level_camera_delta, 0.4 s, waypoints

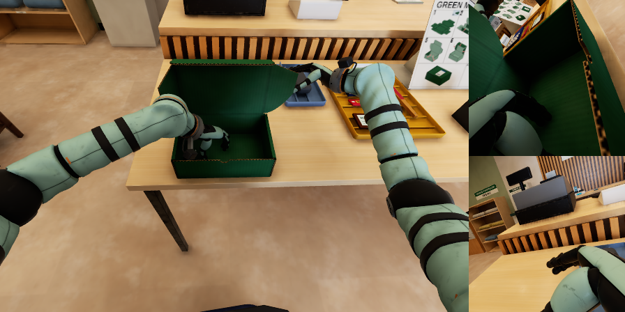R 175 348 550, -89 45 4, 4 0 100, 81, tips 13 -11 103, 18 89 104, 4 90 106. L -42 480 384, 0 100 0, -81 0 -59, 52, tips 12 -8 105, 17 -71 105, 3 -73 105. Base. Head -8 39. Camera 1274, 2 79 61, 100 -3 0

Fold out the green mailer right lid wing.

R479501469499501500500t500500500i500500501m500500500 L498511500499500501506t501503500i500496500m500499500 B500500500 E500500
